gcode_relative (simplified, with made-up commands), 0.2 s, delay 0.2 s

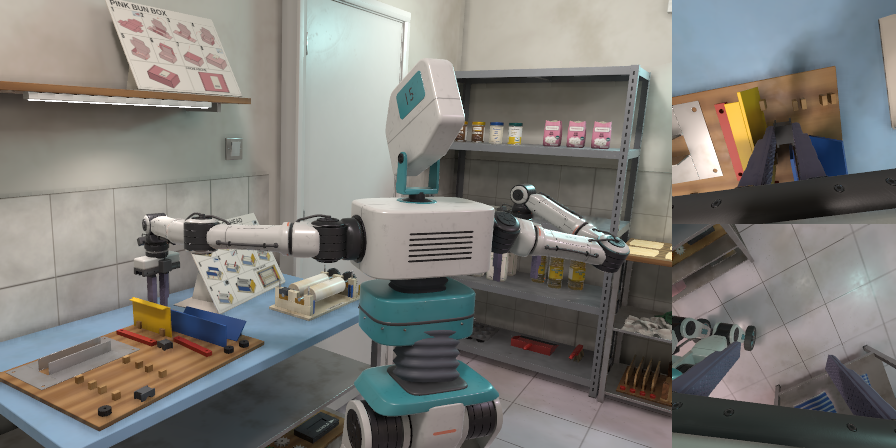R 220 -439 172, 0 0 -100, 0 -100 0, 128. L 462 628 68, 0 0 -100, 61 -79 0, 25. Base. Camera -1148 631 635, 93 -32 -19, -32 -95 3

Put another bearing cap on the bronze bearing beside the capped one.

T2 G91 G1 X0.4 Y-5.9 Z29.2 A0.0 B0.0 C0.0 S0.2
